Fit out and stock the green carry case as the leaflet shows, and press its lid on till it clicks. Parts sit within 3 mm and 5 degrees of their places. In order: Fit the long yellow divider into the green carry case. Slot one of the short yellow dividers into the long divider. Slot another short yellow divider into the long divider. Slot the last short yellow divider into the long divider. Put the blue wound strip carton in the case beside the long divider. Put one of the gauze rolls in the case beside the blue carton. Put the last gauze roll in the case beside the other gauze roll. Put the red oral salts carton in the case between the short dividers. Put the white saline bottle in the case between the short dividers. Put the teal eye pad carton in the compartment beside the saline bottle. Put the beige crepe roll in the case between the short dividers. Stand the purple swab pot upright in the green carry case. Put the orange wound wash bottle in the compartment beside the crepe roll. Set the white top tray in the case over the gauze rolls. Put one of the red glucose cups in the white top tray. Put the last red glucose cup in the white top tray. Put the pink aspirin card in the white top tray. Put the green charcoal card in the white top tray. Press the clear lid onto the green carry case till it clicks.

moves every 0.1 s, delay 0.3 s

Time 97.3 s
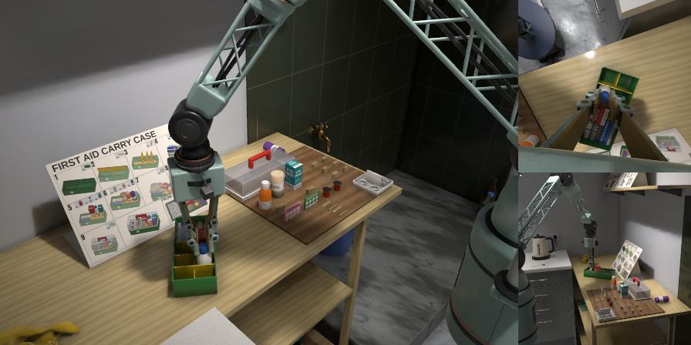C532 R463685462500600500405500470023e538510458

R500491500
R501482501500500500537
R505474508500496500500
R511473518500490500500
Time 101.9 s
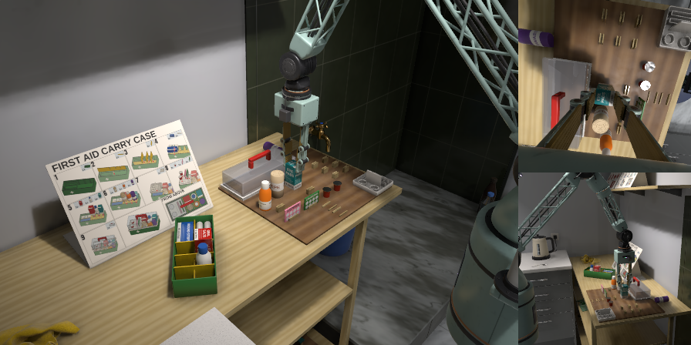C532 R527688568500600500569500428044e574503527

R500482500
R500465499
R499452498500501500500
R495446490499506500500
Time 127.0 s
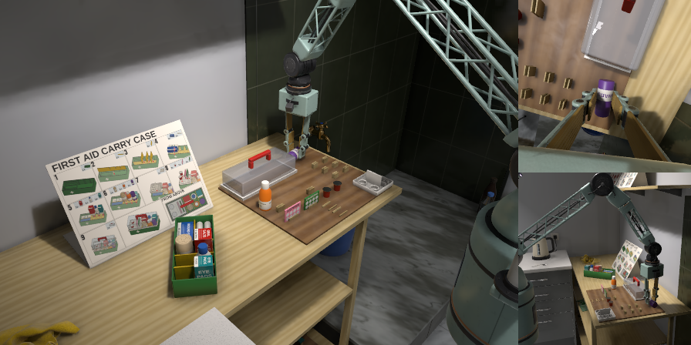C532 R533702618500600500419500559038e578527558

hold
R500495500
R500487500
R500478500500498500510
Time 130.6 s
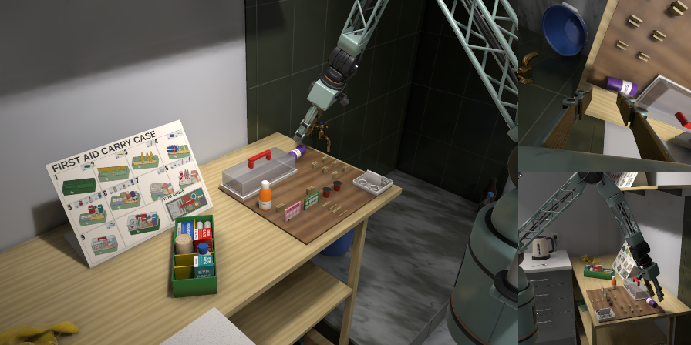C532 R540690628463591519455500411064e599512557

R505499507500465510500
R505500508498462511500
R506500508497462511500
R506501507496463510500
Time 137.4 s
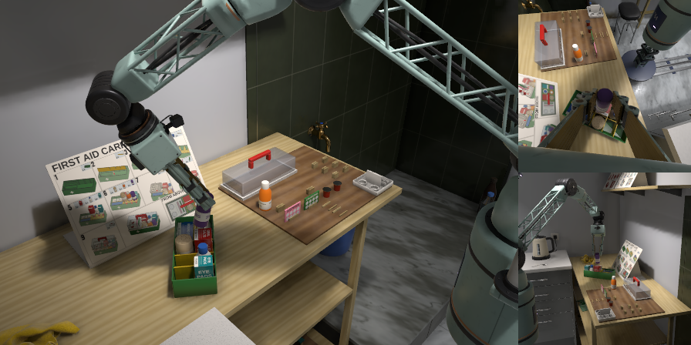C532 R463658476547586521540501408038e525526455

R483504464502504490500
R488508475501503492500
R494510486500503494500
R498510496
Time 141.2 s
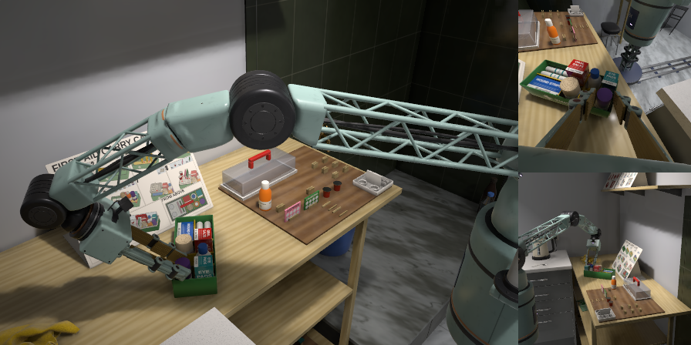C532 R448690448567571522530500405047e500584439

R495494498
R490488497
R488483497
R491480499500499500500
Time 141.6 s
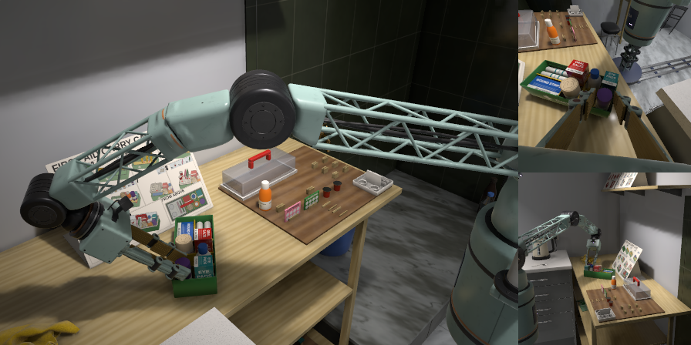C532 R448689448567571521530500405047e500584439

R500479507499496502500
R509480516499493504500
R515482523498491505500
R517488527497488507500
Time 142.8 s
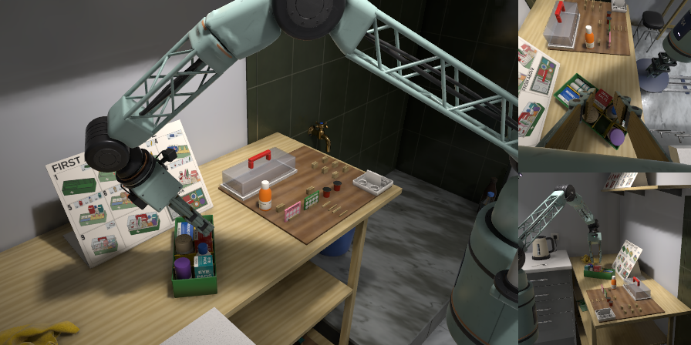C532 R460675471544584533562499421047e519536447

R535494551489478508500
R536495551488478507500
R535496550488479506500
R530496544489481504500
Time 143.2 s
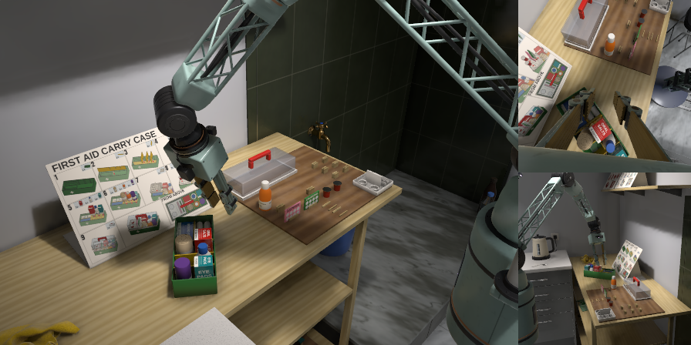C532 R475674494520593531585500447047e537512459

R526496539490483502500
R524497537491485502500
R525499536491486501500
R524499535492486500500
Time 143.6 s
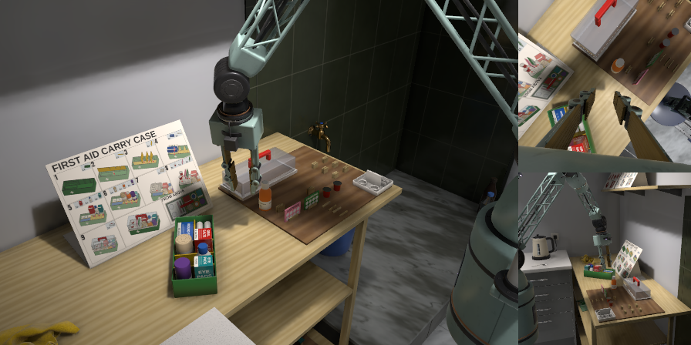C532 R488672514504598518597500475047e554498478

R521502531492486500500
R518505526493488500500
R512508517496493499500
R506509507499497499500
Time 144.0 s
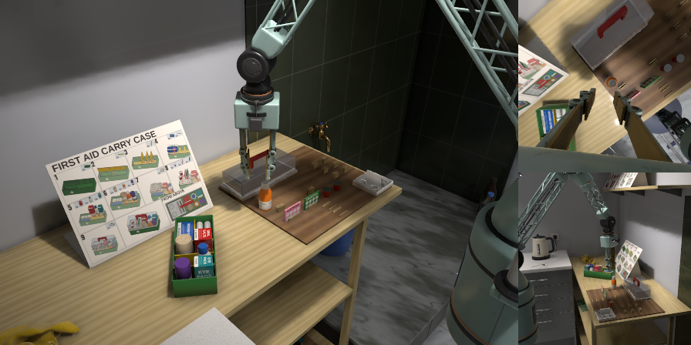C532 R497672528500600507600500494047e564494493

R501508501
R500505500
R500503500
R500502500
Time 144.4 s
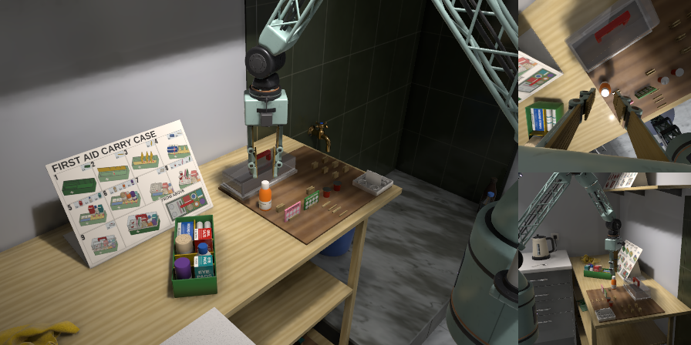C532 R502674536500600499600500506047e566496502

R500502500
hold
hold
hold
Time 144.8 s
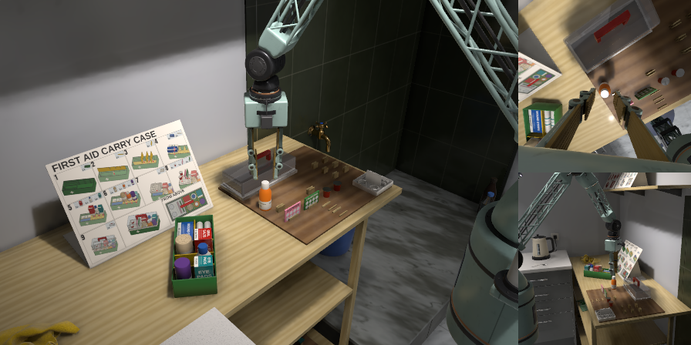C532 R503676536500600500600500506047e565497502

hold
R501505500
R501511500
R501517500
R501518499
R500515500
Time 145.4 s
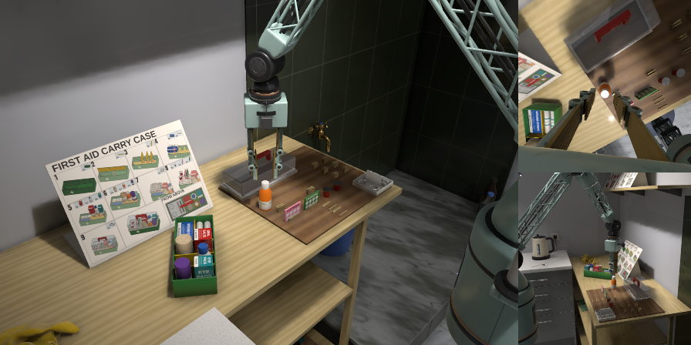C532 R503677536500600500600500506047e564498502

R500510500500500500469
hold
hold
hold
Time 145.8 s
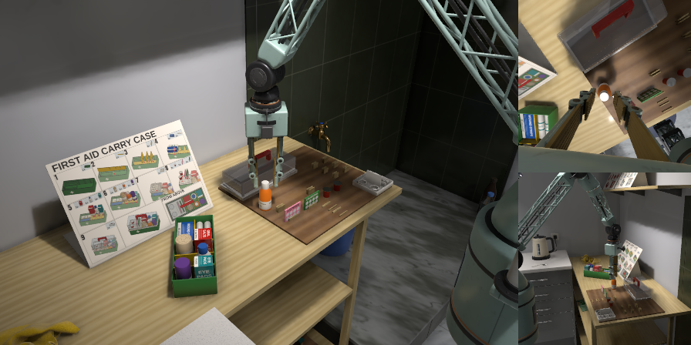C532 R503684536500600500600500506047e560501504

hold
hold
R500499500
R500492500500500501491
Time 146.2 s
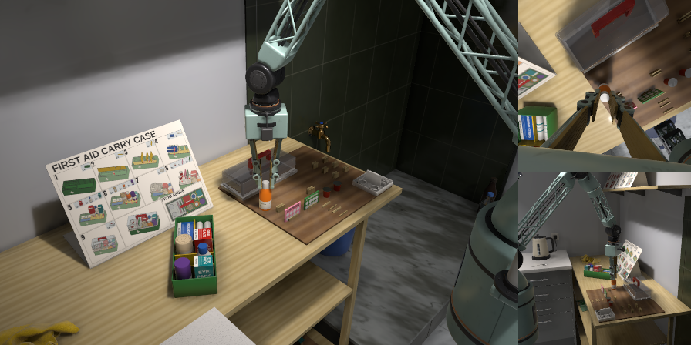C532 R503685536500600500600500506023e560502505

R499481499
R496467494
R490458486
R480460472500499499500
R470470460
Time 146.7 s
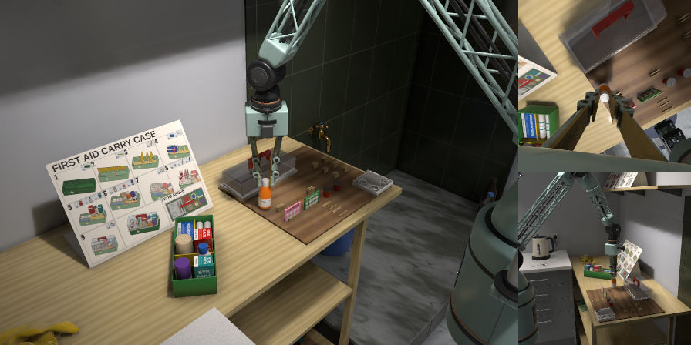C532 R503681536499600500600501506023e562500503

R464483451499499499500
R462488448499498499500
R462490448
R462491447498499501500
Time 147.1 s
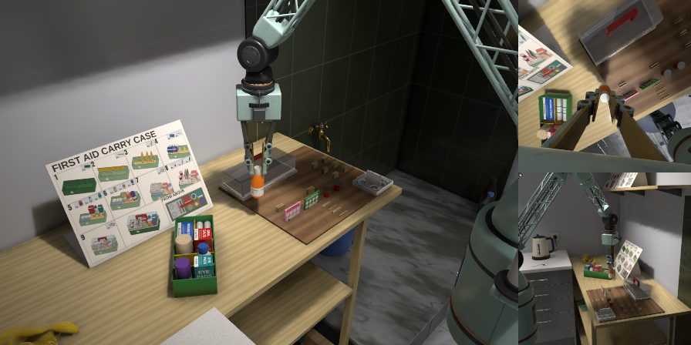C532 R495666525500600501600500507023e566492492

R463491447498498502500
R462491447
R462491448
R462491448498499501500
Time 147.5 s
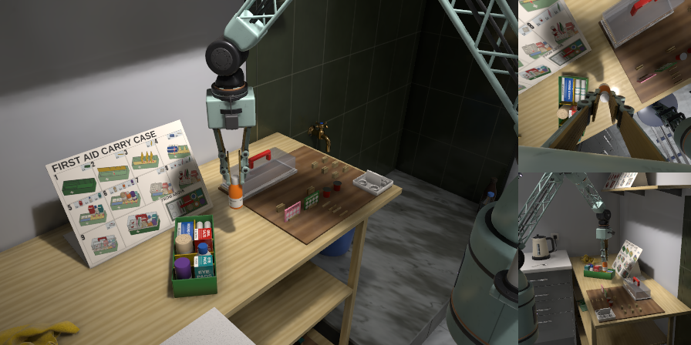C532 R480661502502600502600498509023e560494479

R463492449498498501500
R466493452
R471497460499499501500
R478501470
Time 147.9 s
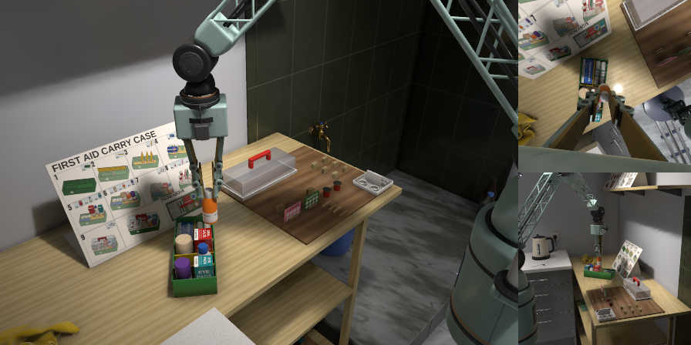C532 R464656480501600501599499511023e553497466

R487506482
R494509492
R498507498
R500504500
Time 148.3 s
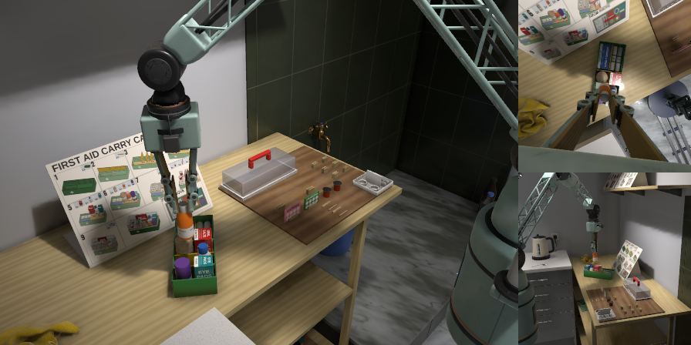C532 R452654462502600502599498512023e547502457

R500502500
R500502501
hold
hold
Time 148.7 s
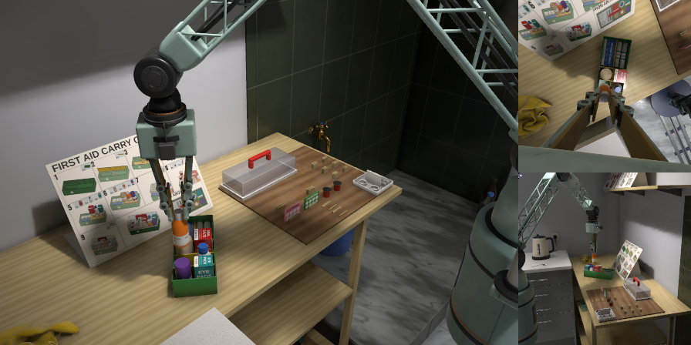C532 R450657460500600500599500513023e545503456

hold
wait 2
R500507500
R500515500
R499524501
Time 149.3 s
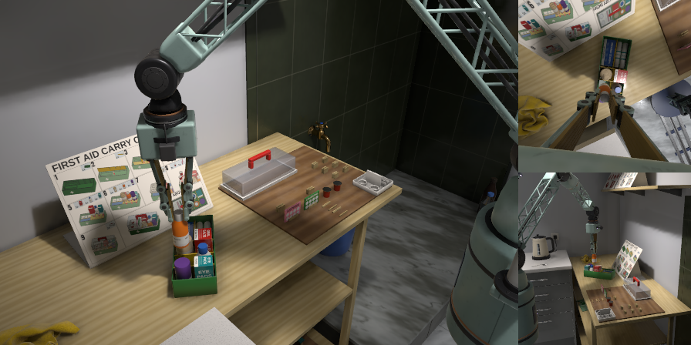C532 R450658460500600500599500512023e545503456

R500527501
R500525500
R500521500
R500520500
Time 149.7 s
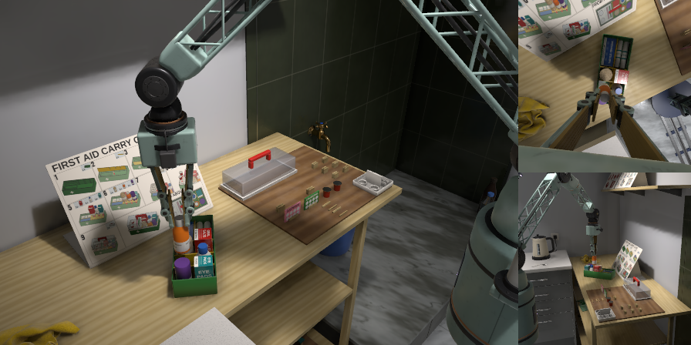C532 R450664460501600500599499512023e542506456

R500522500
R500524500
R500525500
R500520500
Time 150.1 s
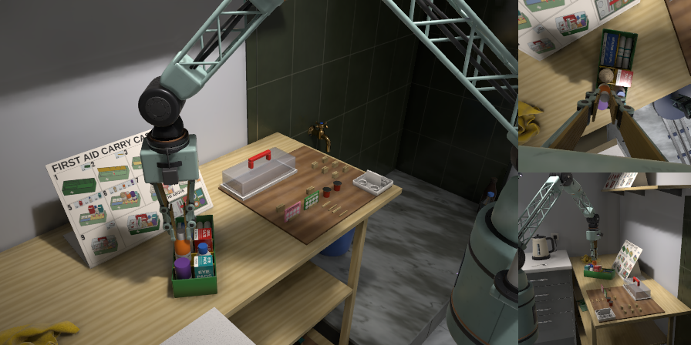C532 R450674460501600500599499512023e538511457

R501512500
R501505500
R500501500
hold
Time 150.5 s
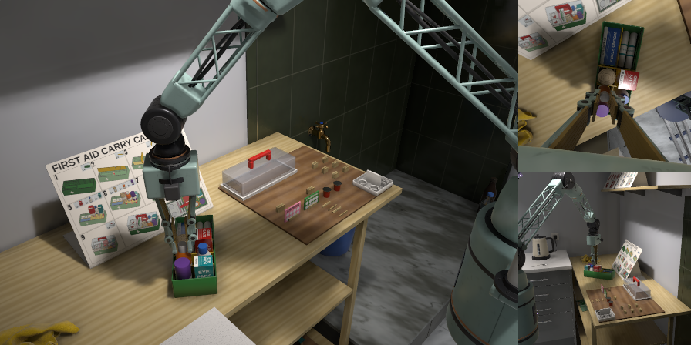C532 R450684460501600500599499512023e533516457

hold
R500500500500500500510
R500500500500500501509
hold
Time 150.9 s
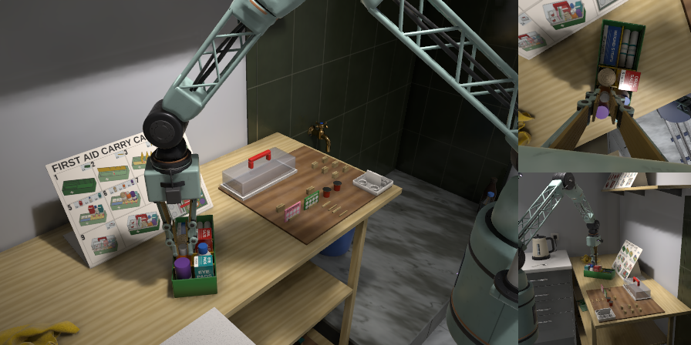C532 R450685460500600500599500512023e533517457

hold
hold
hold
R500495500
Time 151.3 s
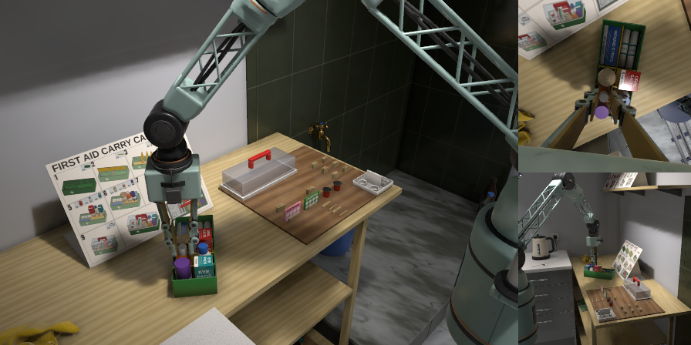C532 R450685460500600500599500512030e533517457

R500487500
R504479502500501500500
R510474507500505499500
R523476517500511499496
R538483528500518500500
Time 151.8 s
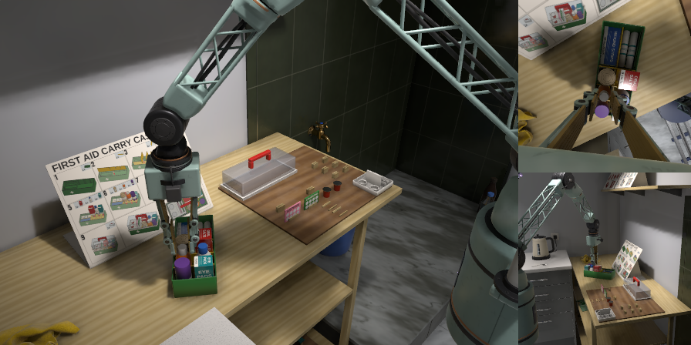C532 R450683460499600500599501512032e534515457

R548492535499523500500
R552497537499525499500
R553500538500526498500
R553500538500525498500
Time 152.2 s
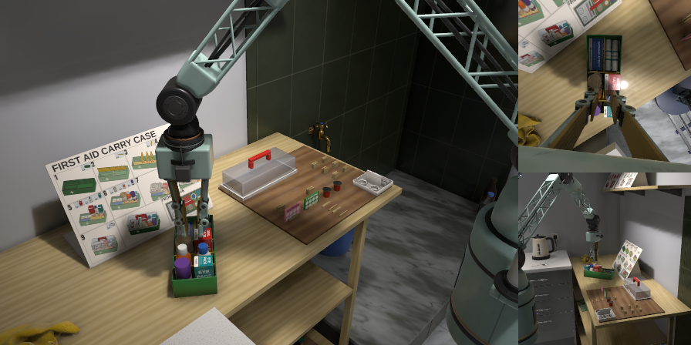C532 R459674467499600501600501497028e543505460

R553499538500525498500
R553500538501525497500
R553500537501525497500
R552500537501526498500
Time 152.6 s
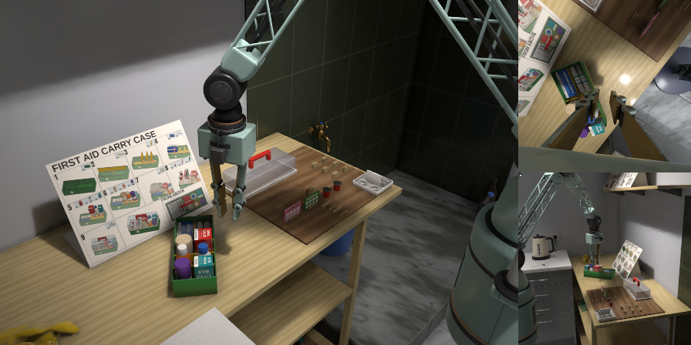C532 R481673484498600499592502460028e555496471

R553500538501526498500
R553500538501525497500
R552500538500525497500
R552500538501526498500
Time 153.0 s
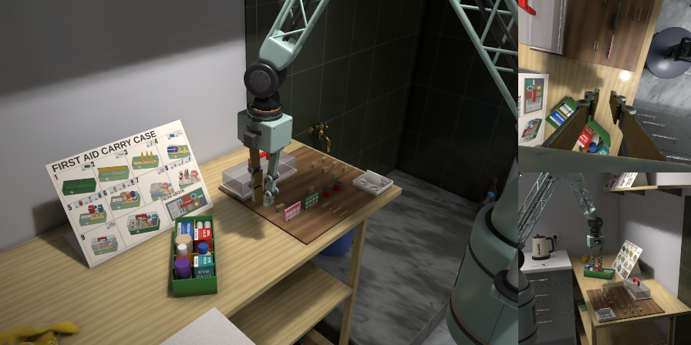C532 R504673500498600499570501429028e566489481

R553500538501525498500
R553501538501525497500
R553500539501526497500
R553500538501526498500
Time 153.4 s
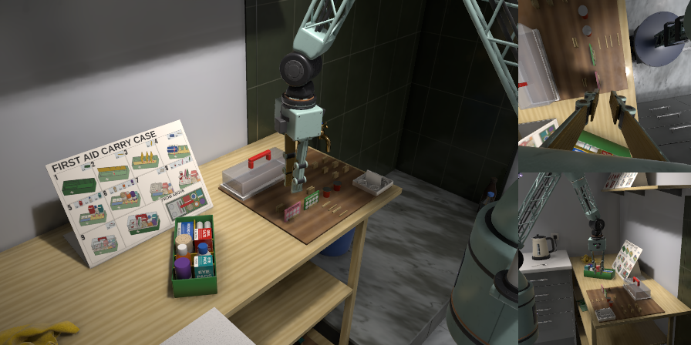C532 R523673515498600499543500410028e578485492

R552500538501525498500
R553501538501525497500
R553500538501525497500
R553500538502525497500
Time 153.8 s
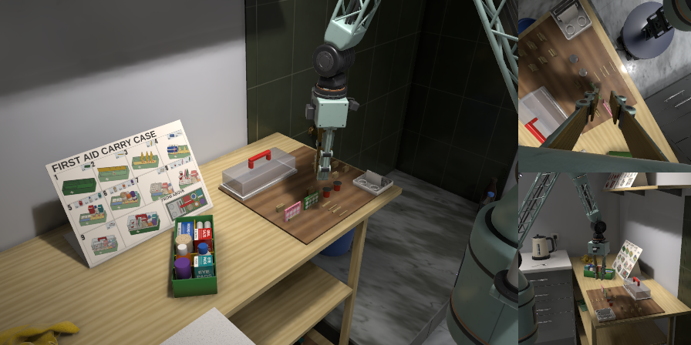C532 R548673533498600499501499400028e591482503

R552500539502526497500
R552501539502526497500
R551507537501524497500
R546516533501522497500
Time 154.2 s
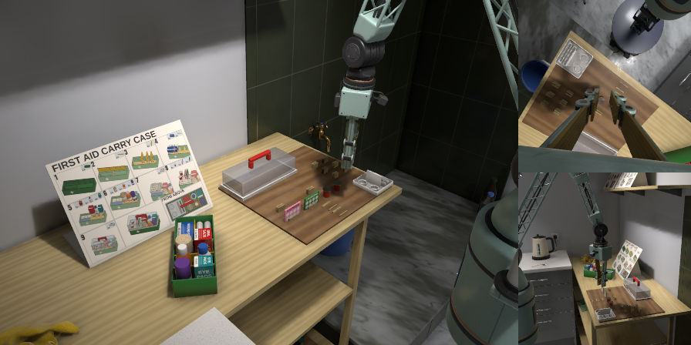C532 R568673548498600498469498405028e604480514

R535525526502517497500
R521531515502510497500
R509529507502504497500
R503522503
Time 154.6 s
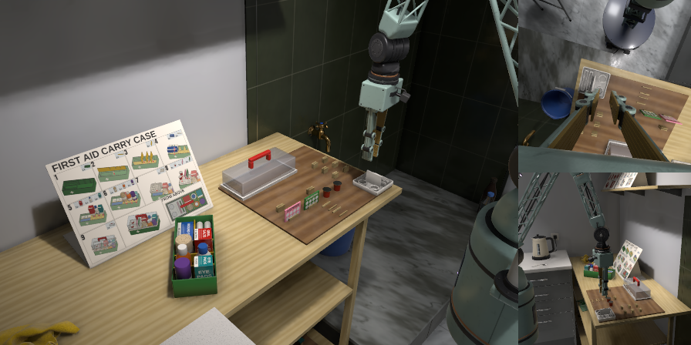C532 R591676565497600498434497425028e616482526

R501512500
R500506500
R500504500
R500503500
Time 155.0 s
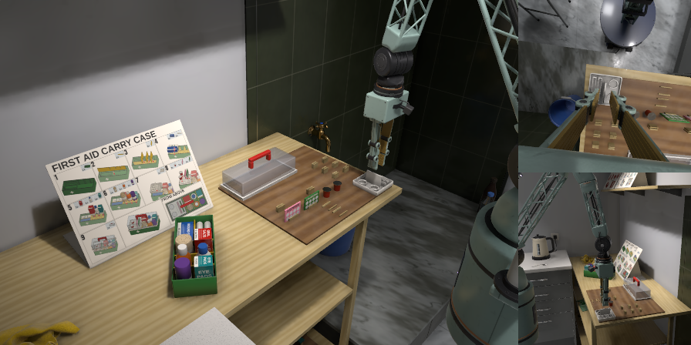C532 R597686570499600499427499432028e614490538

hold
hold
hold
hold
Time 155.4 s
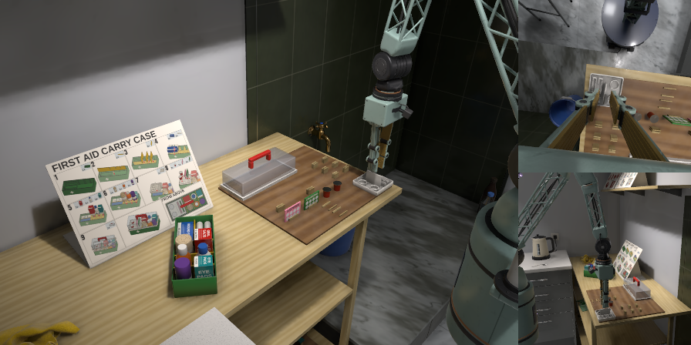C532 R597689570500600500427500432028e612491540

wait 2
R499506500
R499512501
R499517501
R500517500
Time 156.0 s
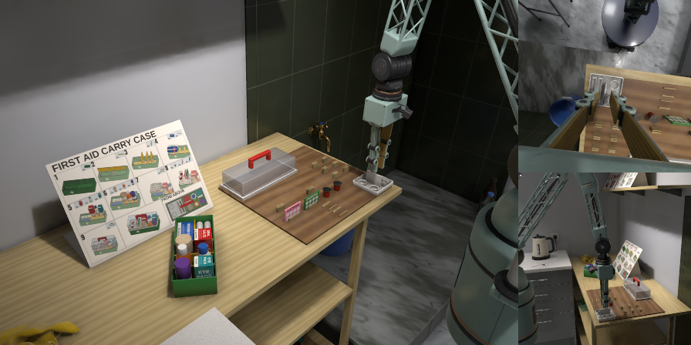C532 R597689569500600500427500432028e612491539

R500515500
R500510500500500500472
R500504500
hold
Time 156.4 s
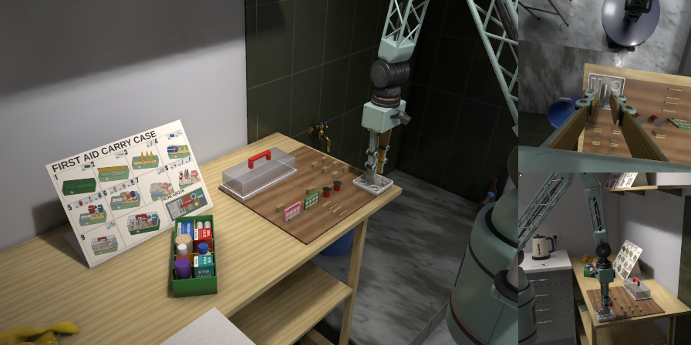C532 R597694570500600500427500432028e609496545

hold
hold
hold
R500498500
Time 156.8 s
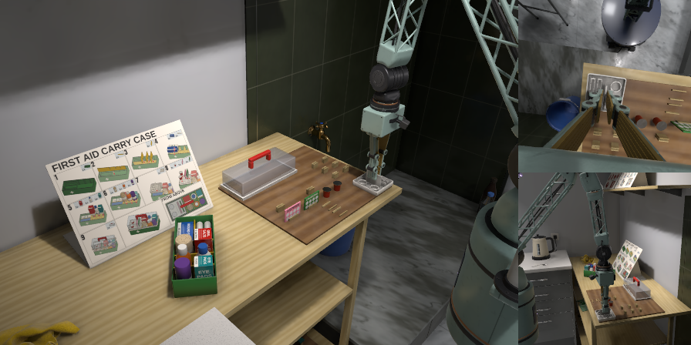C532 R597698570500600500427500432004e608498547

R500492500
R498483499500501500500
R490474495500504500500
R479470489500509500500
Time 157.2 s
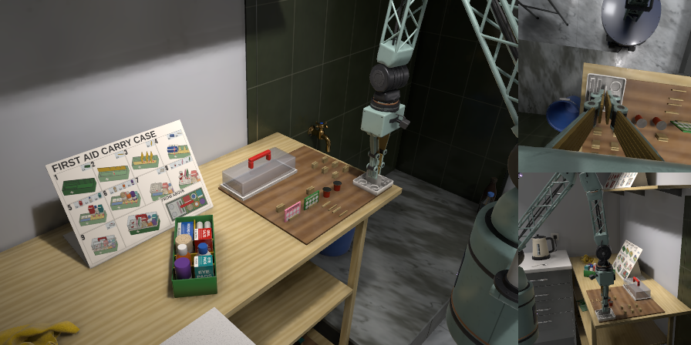C532 R597698570500600500427500432003e608498547

R464475481500516500500
R451483475499521500500
R443490472499523501500
R442492471499524502500
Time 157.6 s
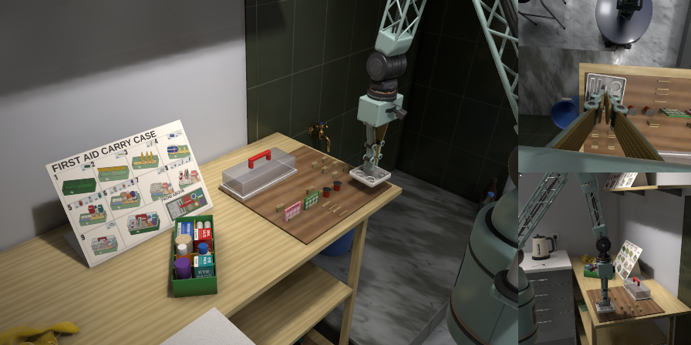C532 R592688567500600501422501437003e609491537

R442493471499524502500
R442492470498524502500
R442493470498525503500
R443493470498525503500
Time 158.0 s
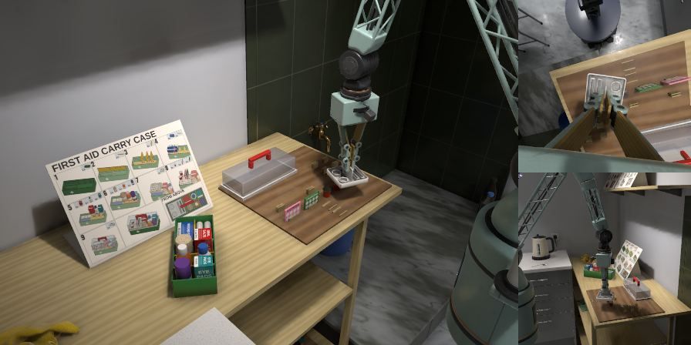C532 R567682555502600502404502471003e596488522

R442493470499524503500
R441493471499524503500
R442493471499525502500
R442493470498525502500
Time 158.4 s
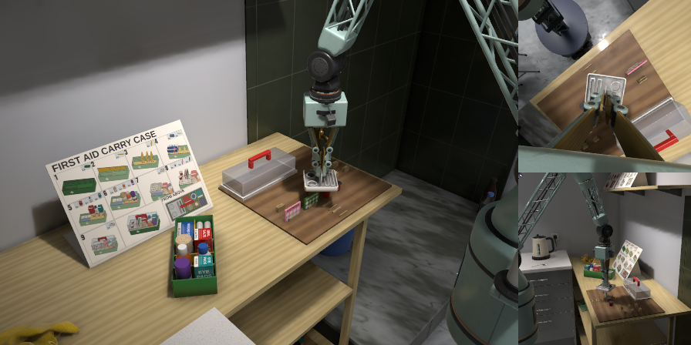C532 R543678542502600501400502507003e584488510

R442493470498524503500
R442493471499524503500
R442493471499524503500
R441493471499525502500
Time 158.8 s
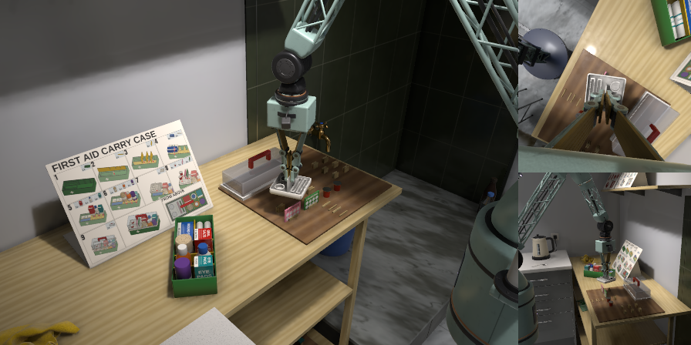C532 R519675529502600501410502543003e573490499

R442493471499525502500
R442493471499524503500
R441493471499524503500
R442493471499524502500
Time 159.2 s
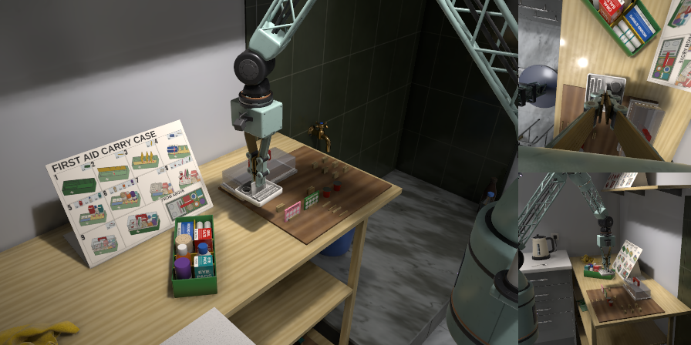C532 R498672518502600501428501569003e563494490

R444495472500524502500
R448496474500522503500
R456499478500518503500
R465503483499514503500
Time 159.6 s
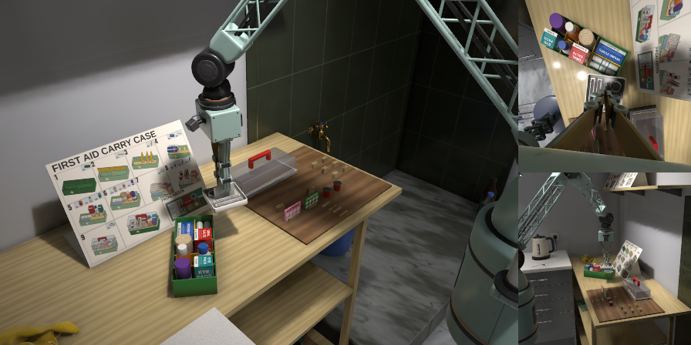C532 R470668503502600501461500592003e552501482

R478507490499509503500
R490508496499504502500
R497507499
R500505500
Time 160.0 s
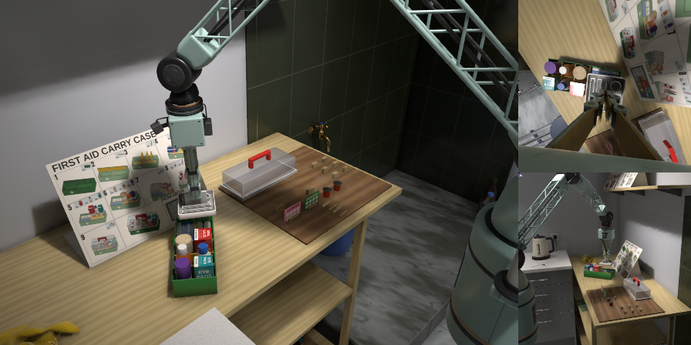C532 R454668494502600501485499599003e543508476

R501503501
R500502501
hold
hold
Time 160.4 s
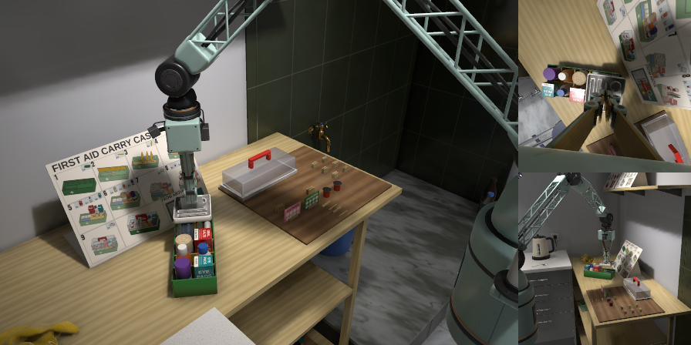C532 R452670494500600500487500599003e541510475

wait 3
R500504501498500500500
R500508501495500500500
R500514502494500499500
R500518501
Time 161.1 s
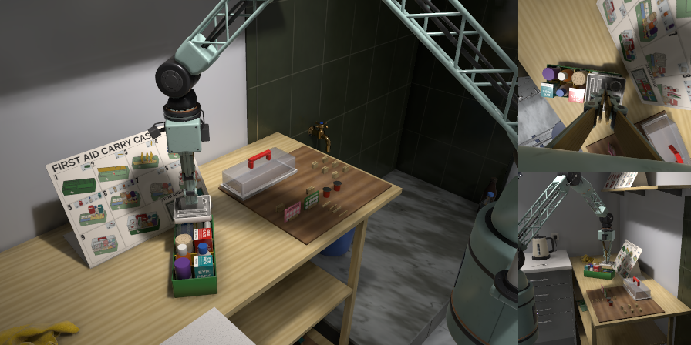C532 R452671494500600500487500599003e541510476

R499523501498501500500
R499523500
R500518500500500501500
R500512500
